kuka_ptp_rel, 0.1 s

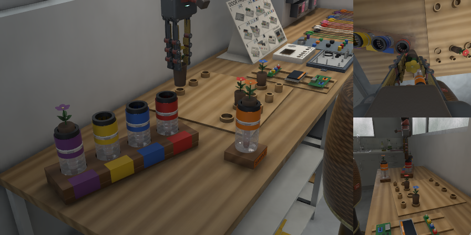R joints -35 16 26 90 0 48 22, 509 332 259, 0 0 -100, 22 -97 0, 39. Torso joints 295. Base. Camera -304 927 614, 72 -51 -47, -59 -81 -3

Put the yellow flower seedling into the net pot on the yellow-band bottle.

PTP_REL {A1 -1.73, A2 1.90, A3 -0.83, A4 -2.40, A5 -0.04, A6 1.31, A7 2.80}
GRIP(35.6)
